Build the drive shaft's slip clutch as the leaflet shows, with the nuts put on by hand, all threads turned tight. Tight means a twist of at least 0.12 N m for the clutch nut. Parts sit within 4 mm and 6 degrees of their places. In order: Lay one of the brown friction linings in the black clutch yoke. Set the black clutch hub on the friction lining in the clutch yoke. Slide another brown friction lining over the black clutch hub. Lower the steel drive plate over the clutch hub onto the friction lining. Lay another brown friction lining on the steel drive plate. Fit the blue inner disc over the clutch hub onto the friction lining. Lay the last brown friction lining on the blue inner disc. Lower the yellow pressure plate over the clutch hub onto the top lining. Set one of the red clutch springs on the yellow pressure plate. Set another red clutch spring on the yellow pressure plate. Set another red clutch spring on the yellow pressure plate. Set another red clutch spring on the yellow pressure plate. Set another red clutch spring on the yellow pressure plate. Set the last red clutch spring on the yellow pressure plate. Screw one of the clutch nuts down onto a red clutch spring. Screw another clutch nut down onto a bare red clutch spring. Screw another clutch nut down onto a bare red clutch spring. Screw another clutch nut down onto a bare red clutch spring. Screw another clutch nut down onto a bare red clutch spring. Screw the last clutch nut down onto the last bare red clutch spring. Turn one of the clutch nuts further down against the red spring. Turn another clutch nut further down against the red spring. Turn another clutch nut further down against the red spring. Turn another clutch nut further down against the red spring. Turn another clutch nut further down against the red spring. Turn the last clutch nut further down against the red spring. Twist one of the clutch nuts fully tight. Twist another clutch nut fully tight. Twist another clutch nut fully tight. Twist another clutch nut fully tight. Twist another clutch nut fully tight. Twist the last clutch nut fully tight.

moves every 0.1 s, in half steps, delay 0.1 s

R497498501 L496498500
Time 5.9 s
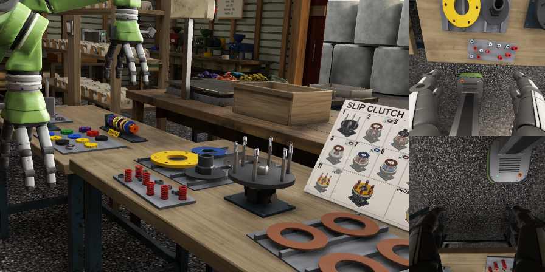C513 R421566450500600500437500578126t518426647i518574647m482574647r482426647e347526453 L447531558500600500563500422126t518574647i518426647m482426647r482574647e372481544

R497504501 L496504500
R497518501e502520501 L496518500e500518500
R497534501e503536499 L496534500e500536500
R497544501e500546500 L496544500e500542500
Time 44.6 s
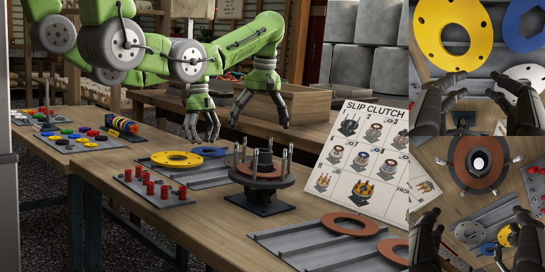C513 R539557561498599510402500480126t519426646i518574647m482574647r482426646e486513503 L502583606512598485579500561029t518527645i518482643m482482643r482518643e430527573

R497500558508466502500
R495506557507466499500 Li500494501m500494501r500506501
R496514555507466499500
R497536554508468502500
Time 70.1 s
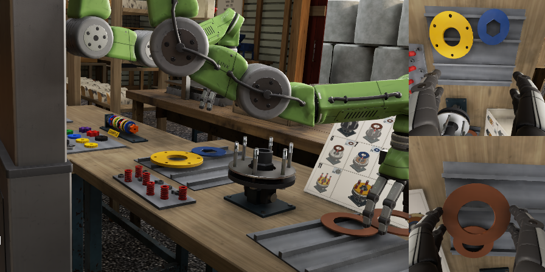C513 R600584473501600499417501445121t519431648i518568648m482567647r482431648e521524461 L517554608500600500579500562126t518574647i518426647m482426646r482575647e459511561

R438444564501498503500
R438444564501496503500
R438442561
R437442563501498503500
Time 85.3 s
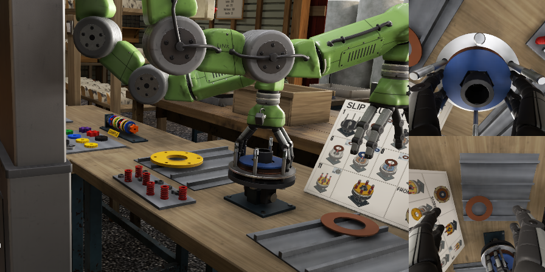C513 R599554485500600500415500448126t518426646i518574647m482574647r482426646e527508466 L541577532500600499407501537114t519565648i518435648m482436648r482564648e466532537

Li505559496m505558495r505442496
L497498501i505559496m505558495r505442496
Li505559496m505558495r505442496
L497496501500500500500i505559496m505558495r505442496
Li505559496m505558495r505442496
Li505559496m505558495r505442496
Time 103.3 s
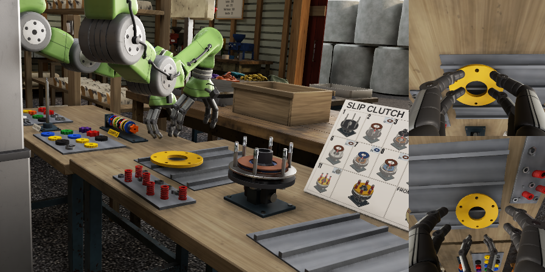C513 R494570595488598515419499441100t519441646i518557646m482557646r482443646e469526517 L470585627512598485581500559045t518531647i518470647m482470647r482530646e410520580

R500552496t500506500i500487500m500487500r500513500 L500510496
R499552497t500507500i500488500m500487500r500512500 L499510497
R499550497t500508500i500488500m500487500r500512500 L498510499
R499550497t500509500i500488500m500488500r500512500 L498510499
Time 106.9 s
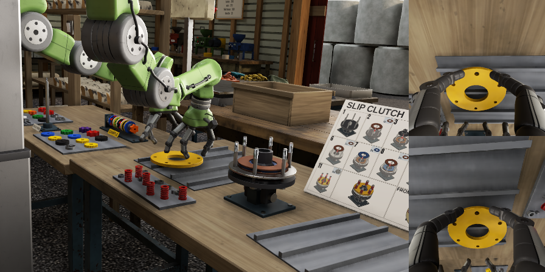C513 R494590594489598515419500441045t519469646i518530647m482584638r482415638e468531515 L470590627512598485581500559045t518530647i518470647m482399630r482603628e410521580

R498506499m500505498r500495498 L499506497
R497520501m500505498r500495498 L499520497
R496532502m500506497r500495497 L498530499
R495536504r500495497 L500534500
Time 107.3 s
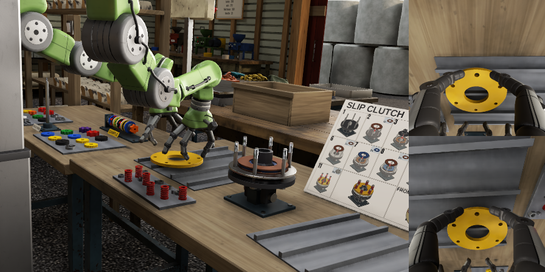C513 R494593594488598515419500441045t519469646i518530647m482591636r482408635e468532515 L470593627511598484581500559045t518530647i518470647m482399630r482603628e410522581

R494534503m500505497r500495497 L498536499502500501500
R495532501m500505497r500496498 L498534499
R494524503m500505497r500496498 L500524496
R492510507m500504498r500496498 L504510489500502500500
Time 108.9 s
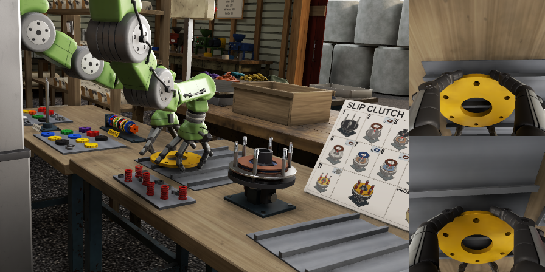C513 R491600598489599513420499441048t520467647i518532647m482603628r482397628e467532518 L472599625509599486581500558050t520531647i518466647m482399630r482603628e411524579

R504414493 L524422461
R513416477 L534424444497498498500
R523424464503498502500 L544430431
R528430459 L550436425
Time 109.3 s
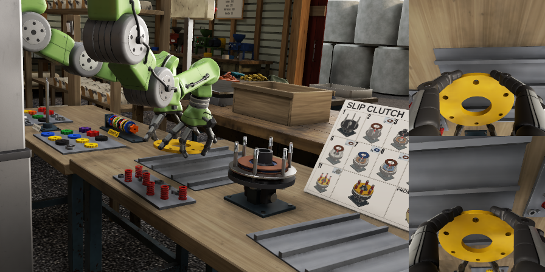C513 R495586593490598514419500441049t520467647i518532647m482603628r482397628e468531513 L476585620510599487581500559050t520532647i518466647m482398630r482603628e411521576

R531432458 L552438424
R531434458 L551438426495498497500
R528434459 L551438426
R527432456 L550436425
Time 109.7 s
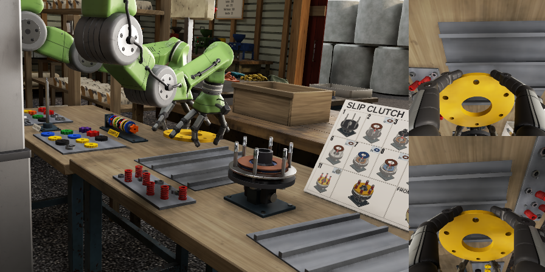C513 R505574581489598515420500440050t520467647i518533647m482603628r482397628e470528508 L485574608510599487581500559050t520532647i518466647m482398630r482603628e414517573

R527434456503498502500 L550434425
R527436456 L550434425
R527438456e510484499 L551438423497498498500e533468487
R529444452 L552444421
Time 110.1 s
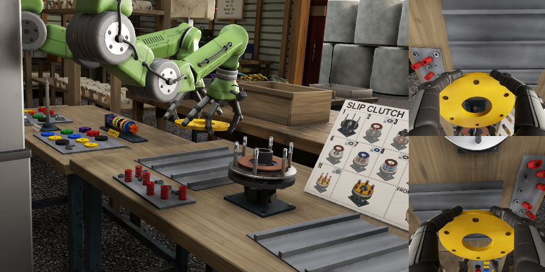C513 R514562569490598515420501440050t520467647i518533647m482603628r482397628e472525504 L494563596510599487580500560051t520532647i518466647m482398630r482603628e420512570

R530452451 L554450418
R533464445501498503500 L556460414
R534474444 L557468413
R534484444 L558478411
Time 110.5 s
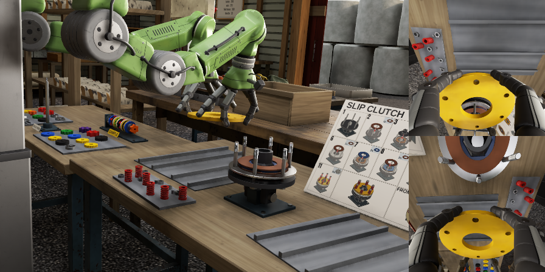C513 R524555556489598514421500439050t520467647i518533647m482603628r482397628e475519500 L504556582509599487580500560051t520532647i518466647m482398630r482603628e427509566

R537490443 L558484411496498495500
R537492443 L558486411
R537492443503498502500 L558486411
R536492445 L557484413
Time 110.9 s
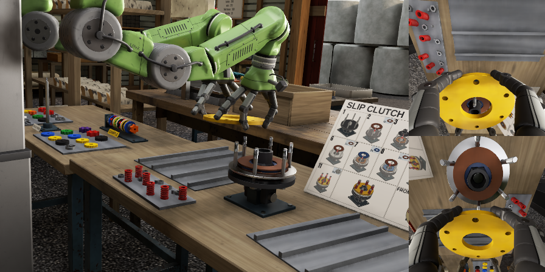C513 R536554541489598514421500439050t520466647i518533647m482603628r482397628e478516495 L516556567509599487579501561051t520532647i518466647m482398630r482603628e435508561

R536492445502498501500 L557484413
R534494448 L556484414
R530494451 L551482419498498496500
R521494463 L542480430
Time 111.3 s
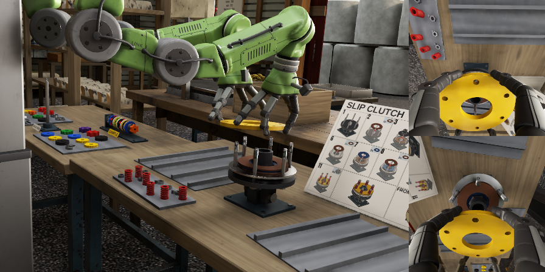C513 R547554526489598514421500438050t520466647i518533647m482603628r482397628e484513492 L527556552509599487579501561051t520532647i518466647m482398630r482603628e445504556

R513494477 L533480445
R499494497 L520480465
R488492509 L510480478
hold
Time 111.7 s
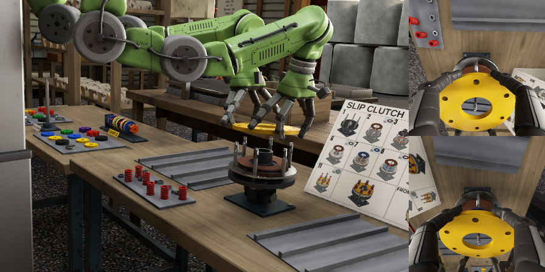C513 R552554519489598514421500438050t520466647i518533647m482603628r482397628e486512491 L532556545509599487579501562051t520532647i518466647m482398630r482603628e448502553

hold
R484496516
hold
hold
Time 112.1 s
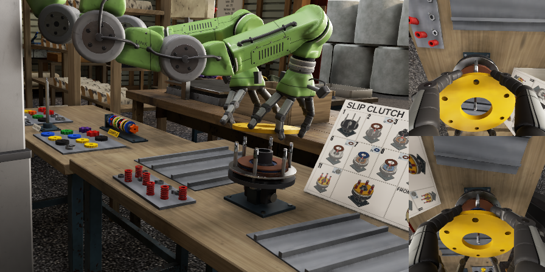C513 R552554519489598514421500438050t520466647i518533647m482603628r482397628e486512491 L531556545509599487579501561051t520532647i518465647m482398630r482603628e448502553

hold
R482508515507500499500 L503490483499502493500
R479522513509502496500 L501500482501502489500
R476530509509504496500 L502506480501504489500
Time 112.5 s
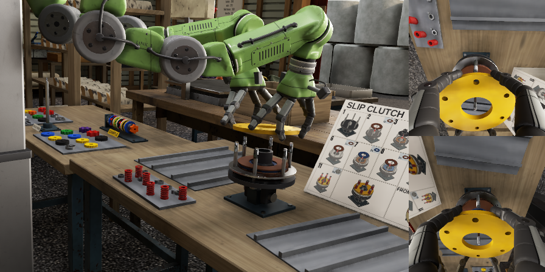C513 R552556519490598515421502439050t520466647i518533647m482603628r482397628e484515490 L531557545511599488579499561051t520532647i518466647m482398630r482603628e446504553

R478528510507504495500 L505502480501504489500
R481516512506502497500 L504496481
L505488482
hold
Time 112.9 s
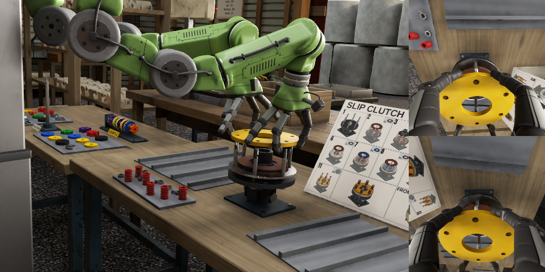C513 R551562518495598518420507440051t520466647i518533647m482603628r482397628e481520489 L531561544514598490580495559051t520532647i518465647m482398630r482603628e445507552

hold
hold
hold
R483496518 L504484484
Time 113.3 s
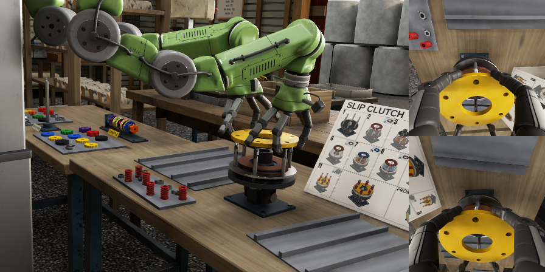C513 R551562518495598518420507440051t520466647i518533647m482603628r482397628e481520489 L531561544514598490580495559051t520532647i518465647m482398630r482603628e445507552

R483500518 L504488484499502495500
R483504518 L506492485
R483504518 L506492485
R484504516 L507492483
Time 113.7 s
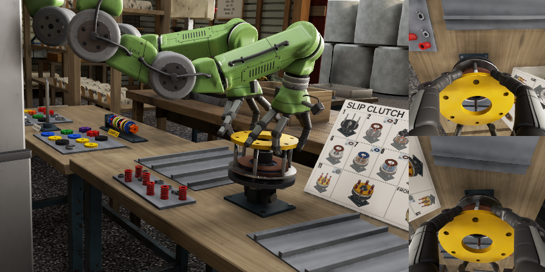C513 R551563518495598518420507440051t520467647i518533647m482603628r482397628e481521489 L531562545515598490581494559051t520532647i518465647m482398630r482603628e444508552

R484502516 L505492482
R484500516 L505490482
hold
R484494516
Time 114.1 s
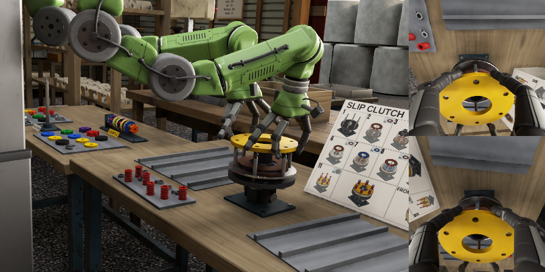C513 R551565518495598518420507440051t520467647i518533647m482603628r482397628e481522489 L531564545515598490581494559051t520532647i518465647m482398629r482603628e444508552

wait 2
R484508516 L507498483
R484522516 L505514482
R484530516 L505520482
R486530517504500500500 L507518483
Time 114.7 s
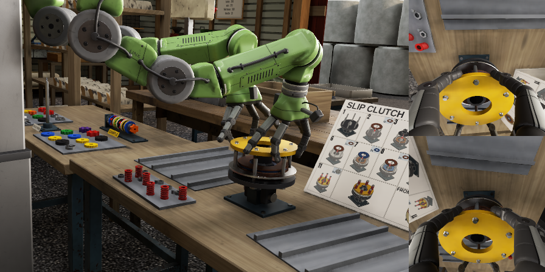C513 R551569518495598518420507440051t520467647i518533647m482603628r482397628e480525489 L531568545515598490581494559051t520532647i518465647m482398629r482603628e444510552

R484526516 L507516483
R484520516 L505510482
R484516516 L505504482
R484510516 L507498483
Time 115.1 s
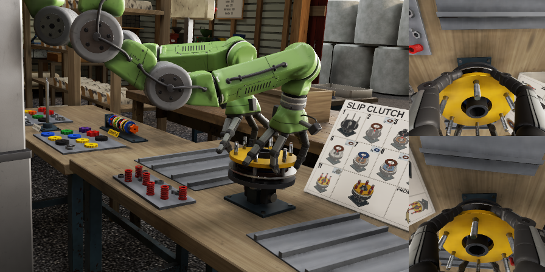C513 R551575518495598518420507440051t520467647i518534647m482603628r482397628e479527489 L531574545515598490581494559051t520532647i518466647m482398629r482603628e444512552

R484502516 L507490483
hold
L509486484
hold
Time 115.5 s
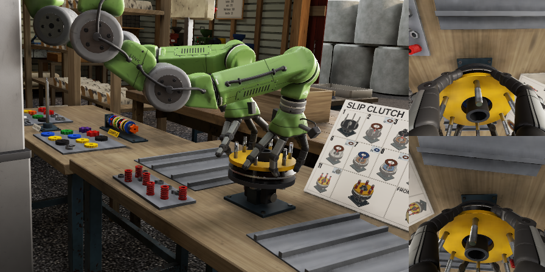C513 R551576518496598518420507440051t520467647i518534646m482603628r482397628e479527489 L531575545515598490581494559051t520532647i518466647m482397629r482603628e444512552

R485498514t498478500m500471518r500529518 L508486486i500503500m500498498
R492498507t498481500i500495500m500462519r500538519 L501484494t499500500i500501500m500499499
R498496496t498488499m500463515r500537515 L494484503t500501500i500499500m500499500
R507496483t500498499m500478505r500523505 L485486514t500501500i500498500
R515494474t500499500i500495500m500496503r500506504 L479490525t500501501i500498500
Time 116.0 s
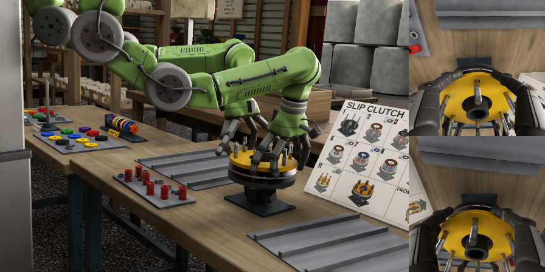C513 R551576518495598520420508440065t518450647i518532647m482575644r482425643e480527488 L530574545516598489581493559052t520534647i518465647m482398630r482603628e442513553

R517496475t500499500i500495500m500500502r500501503 L480494528t500513502i500491500m500507506r500492507
R515494478t500501500 L482492524t499525502i500481499m500517512r500482513
R510474487t500504500i500497500 L488472514t499528501i500475499m500521514r500478515
R500448496t500506500 L493446508t499523498i500475499m500519511r500480511
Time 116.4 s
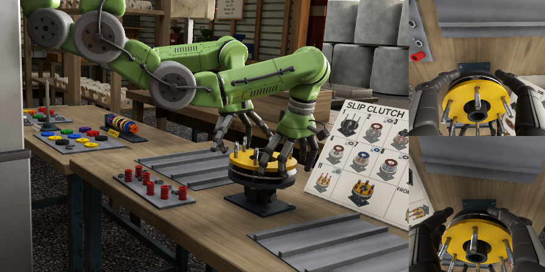C513 R555575513494598520420508440060t518450647i518526647m482572646r482428647e483525487 L526572551516598489581493559082t520551650i518454647m482408637r482593636e439514555

R493424501500502500500t500507500 L490422513t499516498i500478500m500513507r500487507
R488414505497506501500 L481418526501500503500t499510498i500485500m500508504r500492504
R472432525494522499500t500503500 L465444554502500504500m500505502
R452462548489540499500t500502500 L451476578503500506500t500502499r500497501
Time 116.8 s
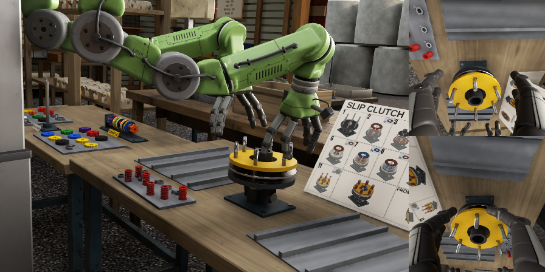C513 R554559513496598519418507444052t518457647i518525647m482572646r482429647e483520488 L524557555516598489581493559126t518572648i518427647m482423646r482577646e437510558

R439484562486550501500t500502500e457502519 L444494590505500507500r500498501e487500518
R437498566485554503500t500502500 L445496593505500507500
R439504562485554503500t500496500i500492498m500490503r500509503 L445498593503500506500
R441506559485552503500t500511498i500473489m500466505r500533505 L446498591503498506500
